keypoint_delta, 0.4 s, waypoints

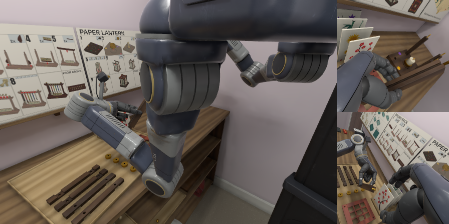R 31 94 723, -27 93 -26, -93 -32 -19, 56, tips 15 11 124, 23 82 126, 6 82 125, -10 40 66, -21 39 60. L -117 282 614, 85 38 36, 47 -23 -85, 17, tips 15 -30 124, 24 -62 125, 6 -62 125, -10 -42 56, -22 -42 51. Base. Camera 498, 1 41 91, 100 -3 0

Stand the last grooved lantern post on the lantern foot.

R500500500504502501495499499t501499500m500500500r500500500l501500500 L560502557514443494535435473t501485496i499507498m499508497r500500500l500500500 B500500500
